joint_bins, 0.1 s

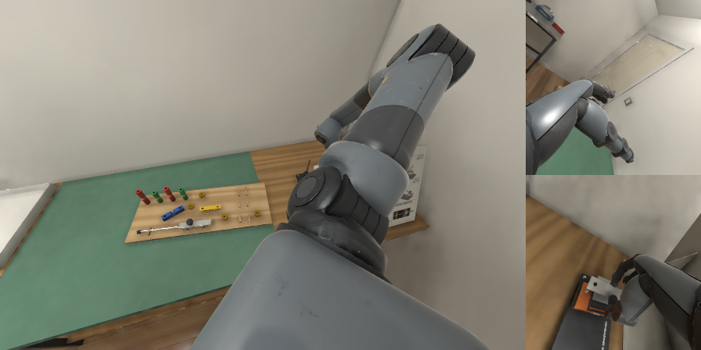R joints 39 121 -104 86 -86 55 -55, 121 -714 919, 1 1 -100, -84 -55 -1, 7, tips 17 29 108, 25 60 109, 6 45 63, -14 42 57. L joints -47 80 69 136 -122 33 -39, 486 277 1347, 74 -67 -2, -66 -74 11, 96, tips 17 13 122, 29 -106 123, 6 -107 125, -18 -107 121. Torso joints 724. Base. Head -57 48. Camera 94 -66 1477, 37 -56 -74, -83 -55 0

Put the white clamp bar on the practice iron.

127 126 127 127 128 127 129 0 128 128 128 128 128 128 128 128 128 128 128 128 128 128 128 128 128 128 128 255 128 128 128 128 128 128 128 128 128 128 128 128 128 128 128 128 128 128
